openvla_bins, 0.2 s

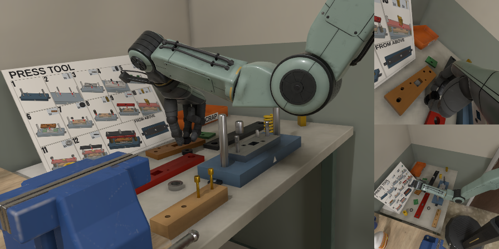R -5 32 921, 9 97 24, 60 -24 76, 20, tips 20 35 148, 31 74 150, 8 76 149, -13 51 67. Base. Camera 306, -8 -97 -24

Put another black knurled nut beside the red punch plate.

128 130 128 128 128 128 13 128 128 128 128 128 128 128 128 128 128 128 128 128 128 128
